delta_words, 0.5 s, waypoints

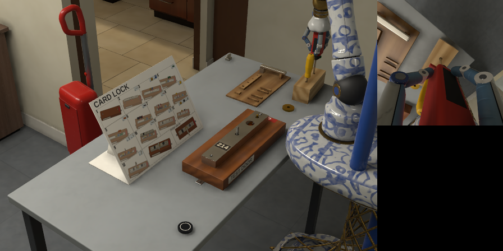R 530 968 1983, 3 100 1, 87 -2 -49, 37, tips 0 -21 145, 24 17 146, -28 8 145. Base. Camera 1151, 0 56 83, 100 0 0

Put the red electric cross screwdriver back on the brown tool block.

R down 7 tipaway 0 open 16t500487501i510504500m492508500 B500500500
